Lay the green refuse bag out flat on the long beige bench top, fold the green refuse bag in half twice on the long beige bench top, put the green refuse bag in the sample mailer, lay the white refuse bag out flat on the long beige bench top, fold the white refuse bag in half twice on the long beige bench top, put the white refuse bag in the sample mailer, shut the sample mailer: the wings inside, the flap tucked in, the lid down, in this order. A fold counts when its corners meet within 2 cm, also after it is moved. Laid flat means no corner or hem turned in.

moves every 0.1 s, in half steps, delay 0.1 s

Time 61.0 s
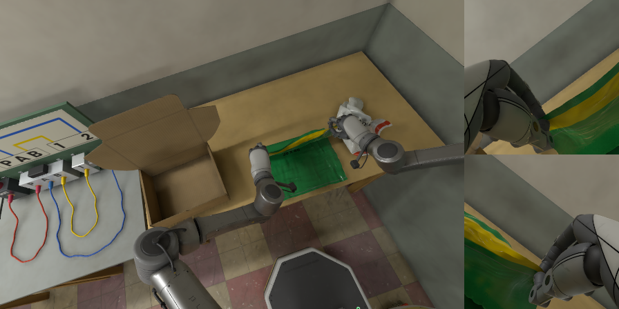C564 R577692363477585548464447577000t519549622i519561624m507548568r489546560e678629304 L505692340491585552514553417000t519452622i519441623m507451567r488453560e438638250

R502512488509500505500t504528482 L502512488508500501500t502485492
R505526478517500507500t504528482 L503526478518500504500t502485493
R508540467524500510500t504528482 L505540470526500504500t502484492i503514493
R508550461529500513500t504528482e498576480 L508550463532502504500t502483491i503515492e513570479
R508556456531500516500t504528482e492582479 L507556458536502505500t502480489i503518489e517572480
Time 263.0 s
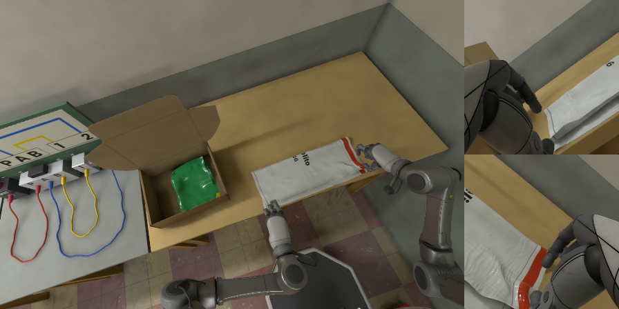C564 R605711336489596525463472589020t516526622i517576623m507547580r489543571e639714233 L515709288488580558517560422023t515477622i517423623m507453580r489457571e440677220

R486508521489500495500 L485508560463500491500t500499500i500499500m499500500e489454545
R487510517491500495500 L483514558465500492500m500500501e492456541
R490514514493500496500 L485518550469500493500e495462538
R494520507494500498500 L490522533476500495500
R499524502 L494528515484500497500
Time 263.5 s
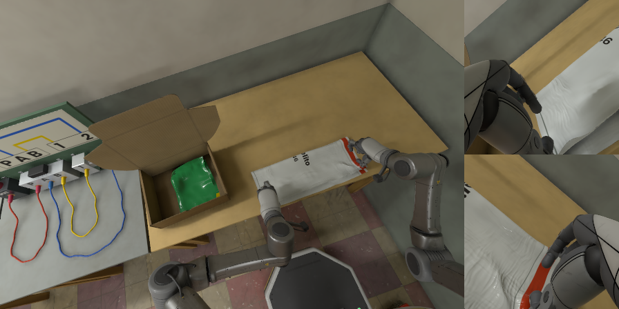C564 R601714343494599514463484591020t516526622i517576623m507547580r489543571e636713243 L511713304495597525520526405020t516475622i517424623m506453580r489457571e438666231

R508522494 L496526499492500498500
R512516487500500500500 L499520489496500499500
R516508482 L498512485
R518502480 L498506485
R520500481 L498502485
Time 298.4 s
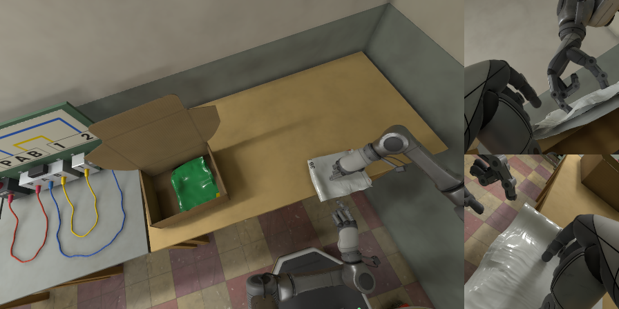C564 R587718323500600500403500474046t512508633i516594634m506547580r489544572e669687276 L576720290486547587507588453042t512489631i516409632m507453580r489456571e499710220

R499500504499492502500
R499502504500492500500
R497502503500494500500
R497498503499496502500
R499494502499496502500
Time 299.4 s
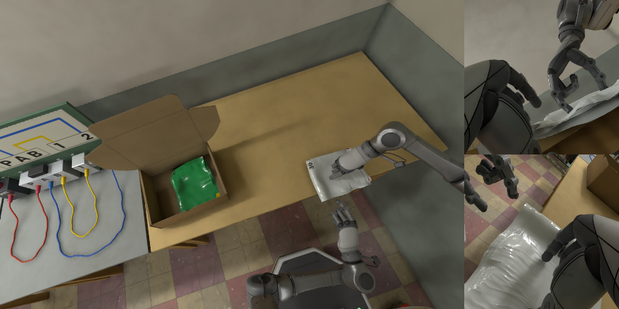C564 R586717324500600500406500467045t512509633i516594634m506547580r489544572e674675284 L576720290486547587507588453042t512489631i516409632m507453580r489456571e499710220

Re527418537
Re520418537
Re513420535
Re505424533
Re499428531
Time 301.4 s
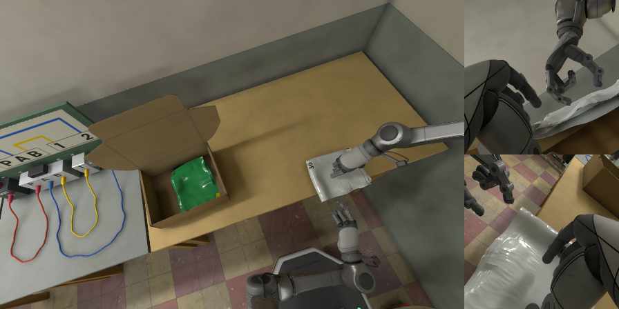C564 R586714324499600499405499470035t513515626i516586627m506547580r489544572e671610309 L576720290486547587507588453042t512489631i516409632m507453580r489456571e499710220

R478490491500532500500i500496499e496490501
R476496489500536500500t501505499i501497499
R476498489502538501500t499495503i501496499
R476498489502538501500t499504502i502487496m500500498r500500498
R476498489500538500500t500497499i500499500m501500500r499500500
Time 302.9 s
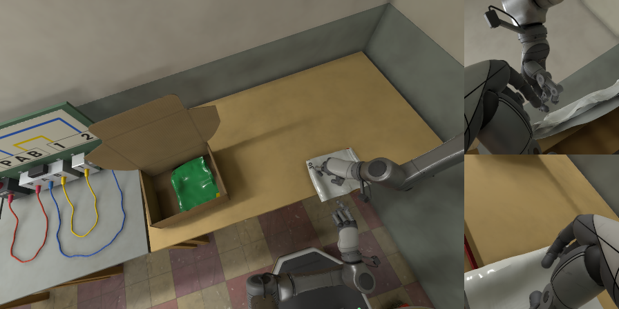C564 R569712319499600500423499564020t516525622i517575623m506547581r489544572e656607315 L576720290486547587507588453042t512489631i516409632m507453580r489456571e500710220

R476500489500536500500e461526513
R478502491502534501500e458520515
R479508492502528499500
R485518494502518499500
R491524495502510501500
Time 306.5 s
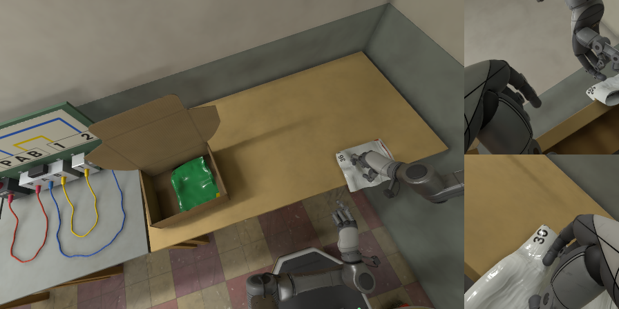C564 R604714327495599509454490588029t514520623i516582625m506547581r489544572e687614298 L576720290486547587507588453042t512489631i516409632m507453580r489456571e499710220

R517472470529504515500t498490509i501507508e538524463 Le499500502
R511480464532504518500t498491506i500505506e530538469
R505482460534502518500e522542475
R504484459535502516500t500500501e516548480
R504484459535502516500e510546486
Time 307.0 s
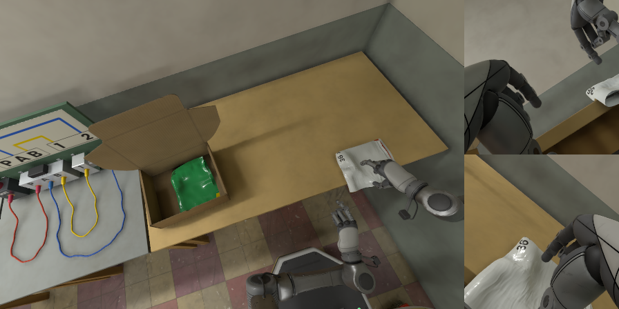C564 R607707319482591537460459582048t511506633i516593635m506547581r489544572e697620288 L576720290486547587507588453042t512489631i516409632m507453580r489456571e499710220

R503486461532502518500
R501488467527502514500
R499492475522502511500
R498496485
R498498493503500503500
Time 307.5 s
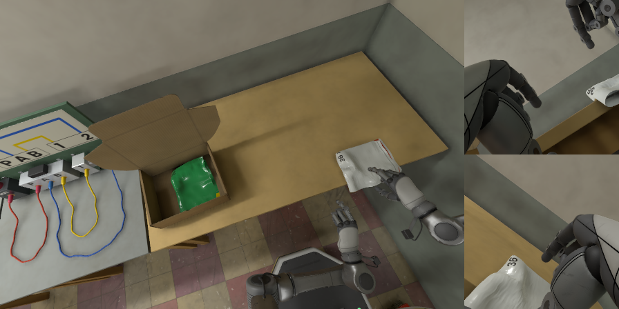C564 R608704313474578557467437570046t512508633i516593635m506547581r489544572e698631285 L576720290486547587507588453042t512489631i516409632m507453580r489456571e499710220

hold
hold
hold
Le498490527
Le499480554
Le500474565
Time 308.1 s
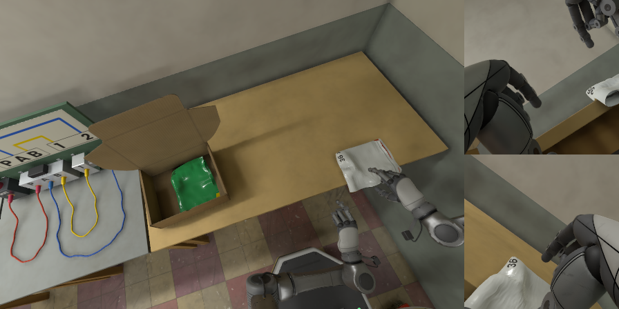C564 R608703312473577558468436570046t512508633i516593635m506547581r489544572e698632285 L576720290486547587507588453042t512489631i516409632m507453580r489456571e499709222

R502498499 L501498498500500500500t500502502i500498502e505472562
R521500494506500502500 L510498503i500497503e514478546
R545504490512500503500 L521500506e525488530
R572508488517502507500 L533500510500502500500i500500501e532494518
R589512487522504511500 L541498516e538496511
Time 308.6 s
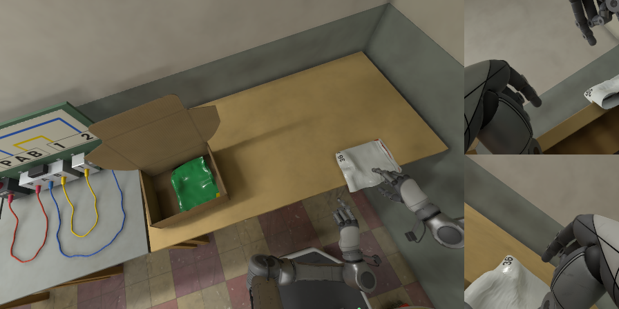C564 R613704312472574561469433567046t512508633i516593635m506547581r489544572e700631282 L578720291486547587507588454046t512491632i516406635m507453580r489456571e502703236

R594520484524504511500 L548498520e546498507
R589530482524504511500 L552500521498502499500e550498508
R574548482524504509500 L559502526e555494510
R558562481522504509500e498574479 L562502531500504500500
R539562482519504508500e494578477 L557502527
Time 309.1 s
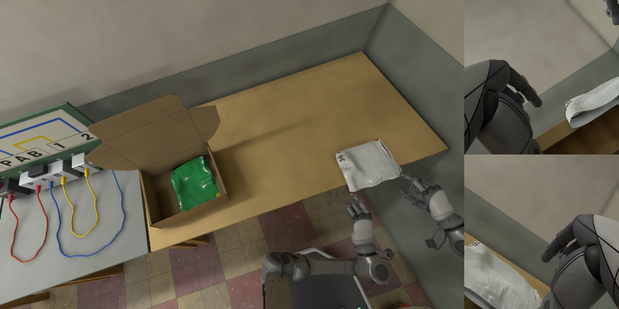C564 R636710308467556576478417552046t512508633i516593635m506547581r489544572e705635274 L592721297487547587506588453046t512491633i516406635m507453580r489456571e515702238

R523552484513504504500e494564479 L542500519
R509528490e496536486 L522498509
R501508496502502501500 L506498502
hold
hold
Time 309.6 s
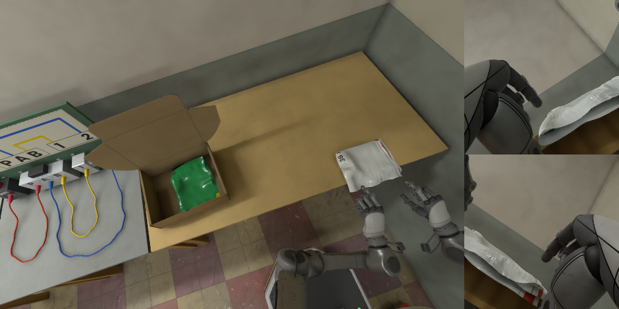C564 R642721306467547582482412543046t512508633i516593635m506547581r489544572e704648270 L602721302488547588506588454046t512491633i516406635m507453580r489456571e524701239

R495502511 L499500504
R490504528500498500500 L497502512e500504494
R485506546 L494502519e501502496
R482508555 L493504525500498500500e504494509
R481508557500498500500 L490502533e503494511
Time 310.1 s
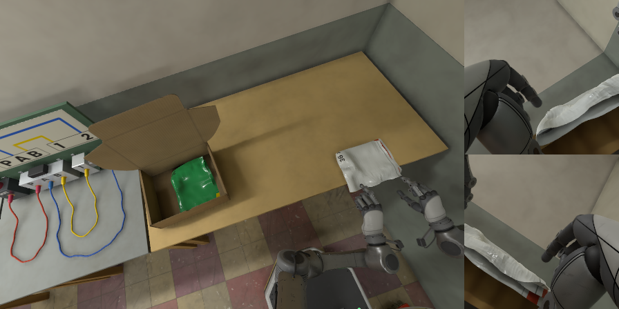C564 R640722312466547582482412543046t512508633i516593635m506547581r489544572e703649272 L601722304488547588506588453046t512491633i516406635m507453580r489456571e524701238

R484504556 L489500536e500500500
R483500549 L486498540e498504493
R484498541 L485498537e499504496
R489496530 L488498528
R495492517t500502498i500499498 L493494517t500499498i500502498
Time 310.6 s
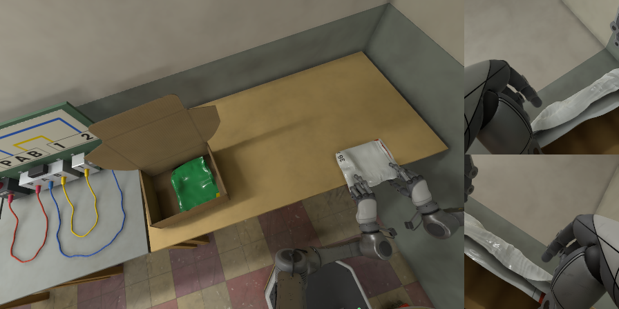C564 R636724326465546581482411543046t512508633i516593635m506547581r489544572e699649277 L598722314487547587506588453046t512491633i516406635m507453580r489456571e523701239

R496486505t501505495i500496495 L496488507t501496495i500505495
R498480501t501505495i500496495 L498484501t501495495i500504495
R498476501t501504495i500496495 L498480501t501495495i500504495
R498474501t501504495i500496495 L498478501t501495495i500504495
R498472501t501504495i500495495 L498476501t501496496i500505495
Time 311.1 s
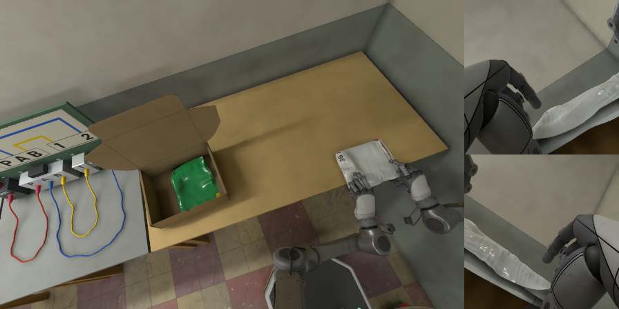C564 R635721329465547581482412543038t513513629i516588630m506547581r489544572e700646278 L598720317488547587506588453038t513487628i516412630m507453580r489456571e522700240

R498472499t501503496i501495496 L498476501t501497497i500505496
R498476499t501502498i501495498 L498480501i500505498
R498482501t500502499i500496499 L500484500i500504500
R498490501t500502500i500495500 L500492500t500498500i500505500
Rt500503500i500496500 L498496499t501497500i501505500
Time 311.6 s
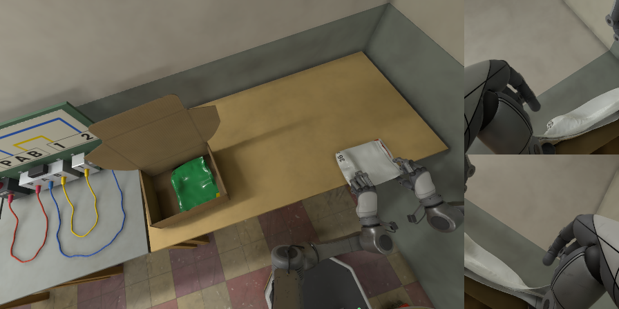C564 R635715330465547581482412543029t514518622i517580623m506547581r489544572e701642277 L597715318488547587506588453029t514482622i517421623m507453580r489456571e521699242

R498498499t501504500i501496500 L498500499t501496500i501505500
R498500499i501495500 Li501505500
R499502498t501504500 L499502496t500496500i500505500
R499502496t501504500i500496500 L499502496t501496500i500505500
R499502496t501505500i500496500 L499502496t501495500i501505500
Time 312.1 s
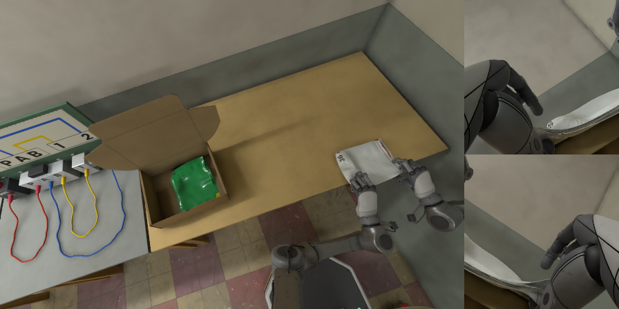C564 R635715330465547581482412543020t515523622i518573623m506547581r489544572e701642277 L597715318488547587506588453020t515477622i518429624m507453580r489456571e521699242

R499502496t501505500i500496500 L499502496t501495500i501505500
R499502496t501505500i501495500 L499504496t501495500i501505500
R499502496t501505500i501495500 Lt501495500i500505500
R501502496t501505500i500495500 L499502498t501495500i500505500
R501502496t501505500i500495500 L497502495t501495500i500505500
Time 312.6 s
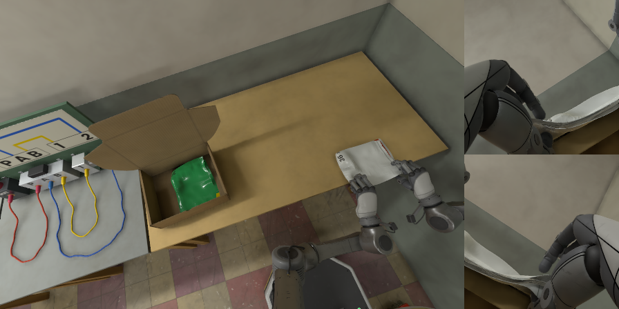C564 R635716330465547581482412543011t516530622i519567624m506547580r489544572e701643277 L597716318488547587506588453009t516470622i519436624m507453580r489456571e521700241

R499502496t501505500i500495500 L497502495t501495500i501505500
R499502496t501505500i501495500 L499502496t501495500i501505500
R499502496t501504500i501495500e493502508 L499502496t501496500i501505499
R501502496t501504500i501495500e494502507 L499502496t501496500i501505499
R499502498t501504500i500495499 L499504498t501495500i501504499
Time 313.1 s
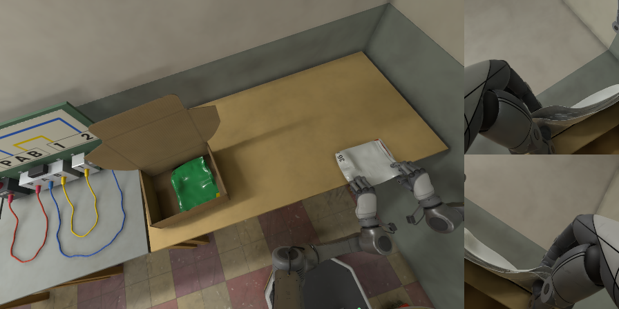C564 R635717329465547581482412543000t518539622i520560624m506546580r489544572e701644278 L597717317488547587506588454000t518461622i520444624m507453580r489456571e521700241

R499502498t501504500i500495499 Li500504499
R499502496t501505500i501495498 L499502496t500499499i499501499
R499502496t500501500i501494498 L497502495t501487495i502513492m500500498r500500498
R499502496t501507497i501492496m500500499r500500499 L497502495t503476488i505523483m500500496r500500497
Rt502520491i503481488m500500497r500500497 L499502498t504468482i507529476r500500497
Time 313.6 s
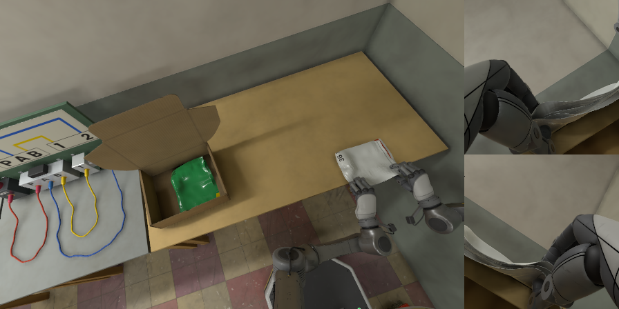C564 R635718329465547581482412543000t518541623i520557625m506547581r489544572e700644278 L597718317488547587506588454000t518461623i520444624m507452580r489456571e522700240

Rt504530484i506473479m500500496r500500497 Lt504468483m500500497r500500497
Rt504532482i507471476r500500497 Lt504468483m500500497r500500497
Rt504532482m500500497r500500497 Lt504469483i507529477m500500497r500500497
Rt504532483i507471477m500500497r500500497 Lt504469483m500500497r500499497
Rt504532483m500500497r500500497 Lt504469483m500500497r500499497
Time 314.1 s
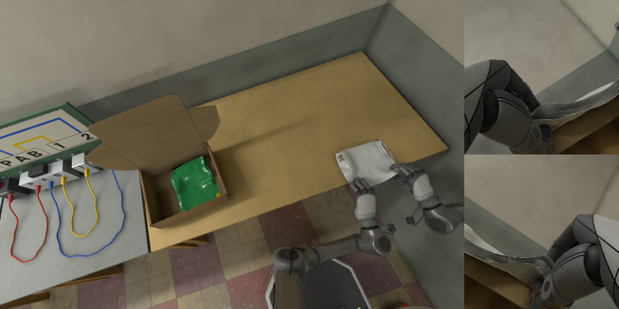C564 R635719329465547581482412543000t518541622i520556624m507547576r489544567e700645278 L597719317488547587506588454000t518460622i520444624m507452574r489456566e522700240

Rt504532483m500500497r500501497 Lt504468483m500500497r500499497
R498496499t504532483m500500497r500501497 L496494499t504468483m500500497r500499497
R490480507t504532483m500500497r500501497 L490478507t504468483m500500497
R480458519t504532483m500500497 L480458519t504469483m500499498r500499498
R468434530t504532483m500501497r500501498 L471436529t504469483r500499499
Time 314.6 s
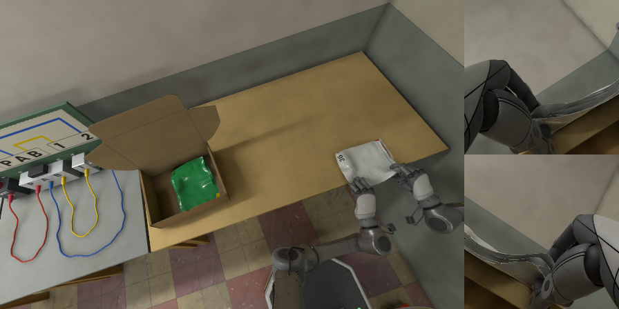C564 R635718329465547581482412543000t518541622i520556624m507547572r489545563e700644278 L597718317488547587506588453000t518460622i520444624m507452570r489455561e521700241

R458420536t504532483 L459422534501498498500t504469483e457476542
R443422531498496499500t504532483m500501498r500501499 L443422531t504468483e447472545
R431430523497492497500t504532483m500501499 L429430523498496499500t504468483e436476533
R416440515497490497500t504532483e483476528 L415442513496494499500t504469483e431484515
R404448507496490499500t504532483e475490534 L407450506497492497500t504469483e428490504
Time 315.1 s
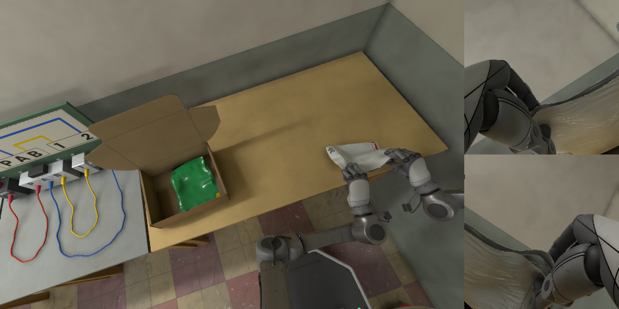C564 R624701337464548580481412544000t518541622i520556624m507548568r489546560e701633281 L586701325487548587507588453000t518460622i520444624m507451568r489454560e507695249

R399454504496488499500t504532483e471498535 L401456502499490498500t504468483e426490497
R401456504496488499500t504532483e468500537 L399456502499490498500t504468483e427488493
R401456504496488499500t504532483e464500539 L401456502497490497500t504469483e428486491
R399454502496488499500t504532483e461500541 L401456502496490499500t504469483e428482489
R399454502496488499500t504532483e457498542 L401456502496490499500t504468483e429480487
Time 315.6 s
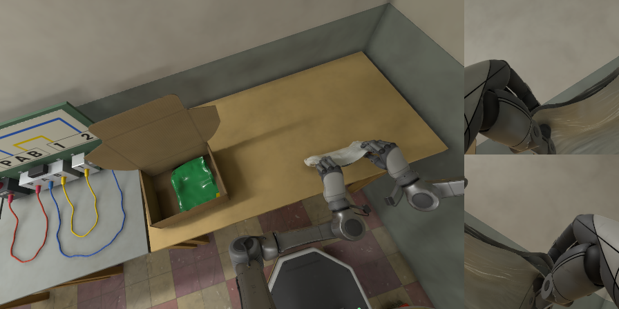C564 R599688340458552574475415545000t518541622i520556624m507549567r489546560e693631291 L561689327483552584513586450000t518460622i520444624m507451568r489454560e486692248

R399454504494488498500t504532483e452496544 L400454500497492497500t504468483e429478486
R399456504495488496500t504532483e447496545 L400456500497492497500t504468483e429476486
R399454504497488497500t504532483e443494544 L401456502496490499500t504469483e432474484
R401454504496488499500t504532483e440492543 L401456502496490499500t504469483e435470481
R401454504494488498500t504532483e436488542 L401456502497490497500t504469483e435468479
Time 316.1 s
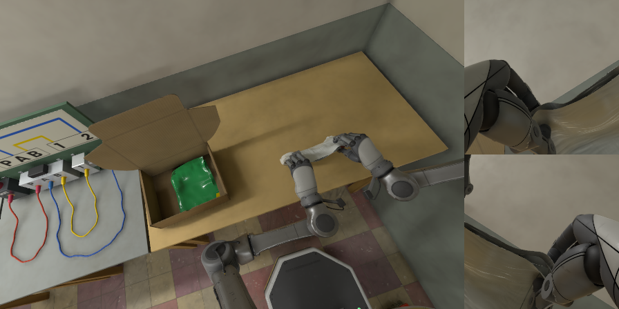C564 R571677341452556567468417546000t518541622i520556624m507549567r489546560e679631302 L534677328478556580519583447000t518460622i520444624m507451568r489454560e467685244

R399454504494488498500t504532483e431484542 L400456500497490497500t504468483e434466477
R399454504496488499500t504532483e428482539 L400454500494492498500t504468483e434462475
R401454504496488499500t504532483e427480537 L401454502494492498500t504469483e437458473
R401454504495488496500t504532483e425476534 L401456502497490497500t504469483e439456472
R401454504495488496500t504532483e422474531 L402456501497490497500t504469483e441456468
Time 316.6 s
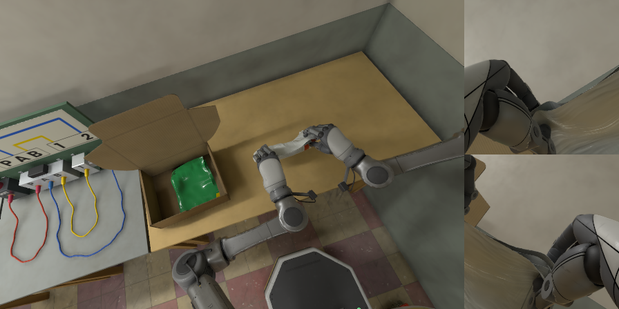C564 R542665343445560558461420546000t518541622i520556624m507549567r489546560e661626313 L505665329473561575525579444000t518460622i520444624m507451568r489454560e449675237

R401456504496490499500t504532483e419476526 L402456501496492499500t504469483e444454465
R401464498496492499500t504532483e414480523 L401462496496494499500t504469483e442452456
R400472494498492499500t504532483e409486519 L399472489498494499500t504469483e442452443
R398482485t504532483e402498515 L397482482t504469483e444454429
R396490478t504532483e395506509 L397490476500498500500t504469483e446454415
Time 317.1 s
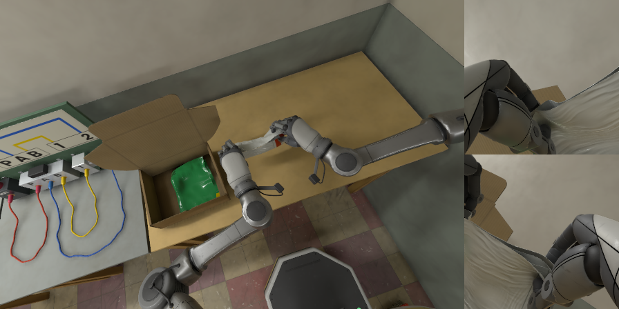C564 R517656343442564550455423546000t518541622i520556624m507549567r489546560e639620320 L480656329470564571530577443000t518460622i520444624m507451568r489454560e433663226

R395496474500500500500t504532483e391512503 L395496474t504469483e451452411
R395496474t504532483e390512497 L396498472t504469483e459448411
R397498474t504532483e393512489 L398498472t504469483e465446413
R399498475t504532483e394512484 L398496472t504469483e472442419
R399498475t504532483e394512477 L397498474t504469483e478446425
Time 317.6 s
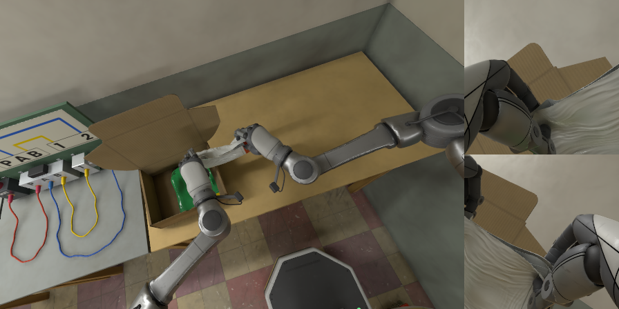C564 R485654337441564549454424545000t518541622i520556624m507549567r489546560e611621320 L449654323469564570531576444000t518460622i520444624m507451568r489454560e420649202

R399498475t504532483e396514472 L397498474t504469483e485450429
R397498476t504532483e396512463 L397498474t504469483e491454439
R400500477t504532483e400514458 L401498475t504469483e495462446
R410508488t504532483e410520457 L410506486t504469483e499482466
R424516503t504532483e425526457 L423516500t504469483e501506488
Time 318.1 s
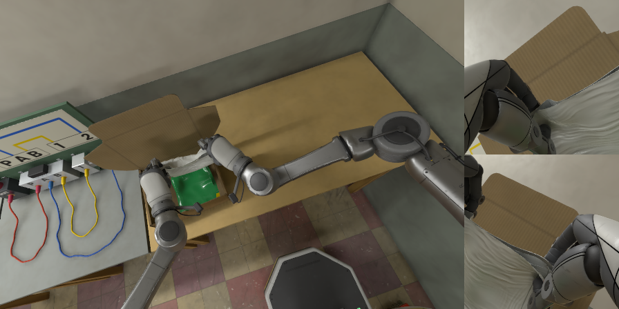C564 R460654331441565549454424545000t518541622i520556624m507549567r489546560e584624312 L423655317469564570531576444000t518460622i520444624m507451568r489454560e416635183

R443532525t504532483e441534460 L439530522t504469483e504536514
R459544542t504532483e452540463 L456542537t504469483e509556532
R467550549t504532483e457546462 L466548546t504469483e512564543
R471548548t504532483e456546458 L470546545t504469483e513562548
R478540539t504532483 L475538536t504469483
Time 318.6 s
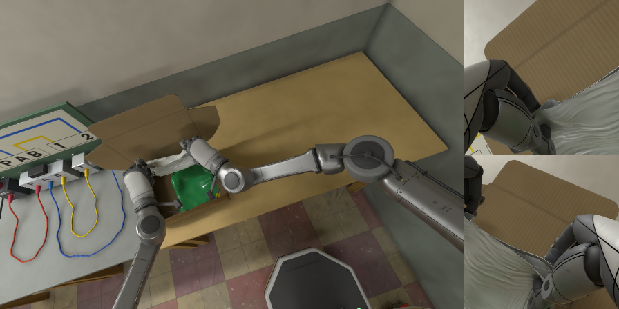C564 R440664337441564549454424545000t518541622i520556624m507549567r489546560e569632302 L404664323469564570531576444000t518460622i520444624m507451568r489454560e418643186

R485528529t504532483 L482526526t504469483
R496514515t504532483 L492512512t504469483
R505504506t504532483 Lt504469483
Rt504532483 Lt504469483
Rt504532483 Lt504469483
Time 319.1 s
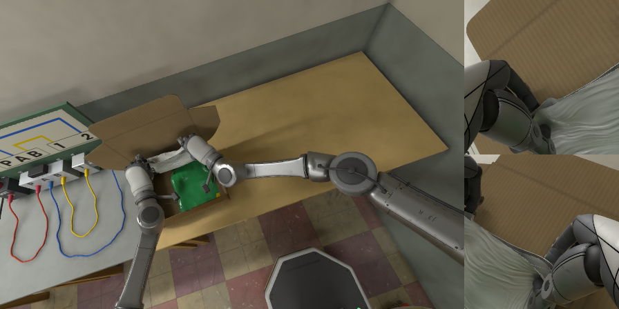C564 R436671343441564549454423545000t518541622i520556624m507549567r489546560e563638296 L399671329469564570531577444000t518460622i520444624m507451568r489454560e420651192

Rt504532483 L502498499t504469483
R502498499t504532483 Lt504469483
Rt504532483 Lt504469483
Rt504532483 Lt504469483
R503502497498500499500t504532483 L502502499t504469483
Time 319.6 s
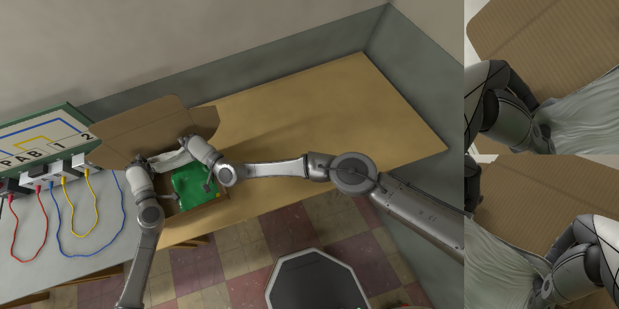C564 R436671344441564549454423545000t518541622i520556624m507549567r489546560e563638296 L399671329469564570531577444000t518460622i520444624m507451568r489454560e420651192

R499514498497500497500t504532483 L499514498496500499500t504469483
R495530494493500494500t504532483 L493530496491500495500t504469483
R492544491492500491500t504532483 L490542493488500492500t504469483
R496550486489496488500t504532483 L496548486484500491500t504469483e496488507
R503550476488492484500t504532483 L502548478478500489500t504469483e489464503
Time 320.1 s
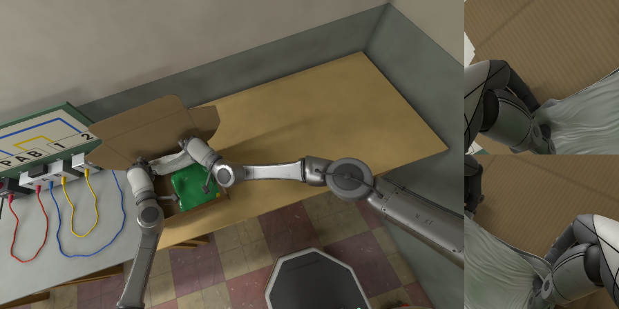C564 R434677343444569546451427548000t518541622i520556624m507549567r489546560e560641293 L398677328471569566534572440000t518460622i520444624m507451568r489454560e420651192

R513546470484490483500t504532483 L510544472473500486500t504469483e484448504
R516544467483488480500t504532483 L513544468470500483500t504469483e484440506
R516542465483486480500t504532483 L514544465468500482500t504469483e485438508
R517542463483486478500t504532483 L514542465468500482500t504469483e488440511
R517540463483488478500t504532483 L515540463469500485500t504469483e491444516
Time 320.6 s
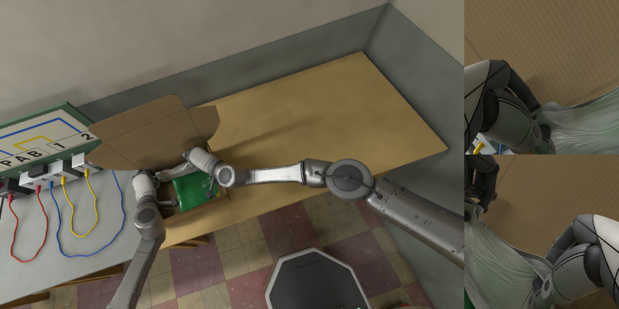C564 R436691335452582530436443552000t518541622i520556624m507549567r489546560e562641294 L400691321482586548542551425000t518460622i520444624m507451568r489454560e417638192

R517536463485488479500t504532483 L515536463469500485500t504469483e494446515
R517532463485488479500t504532483 L515532463469498485500t504469483
R518530461486488477500t504532483e485476494 L515530463469498485500t504469483
R518530461488488478500t504532483e484478489 L515530463472500483500t504469483
R516530459488488478500t504532483e477478485 L515530463472500483500t504469483
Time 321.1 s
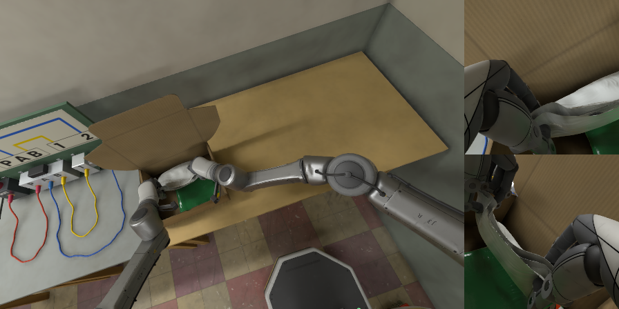C564 R440701326465592515422462550000t518541622i520556624m507549567r489546560e561634296 L403702311494597525547525415000t518460622i520444624m507451568r489454560e415625195

R515528463487490480500t503529485i506474480m500500501r500500501e474478482 L517528463473500486500t503471485i506526479r500500501
R516524467489492482500t501515493i503488491m500501503r500499504e474480482 L515522469474500488500t501484493i503512490m500502503r500502504
R514516475492494485500t499497499i499507498m500497507r500498509e478482481 L511516476480500490500t499502499i499493498m499501509r500501506
R511506482495496490500t498489500i498515500m500498510r500499507e483490487 L508508486487500494500t498510500i498484500m499501510r500503508
R507500490498498493500t498486501i498516501r500499506e487496488 L507500492493500496500t498513501i498483501r500502507
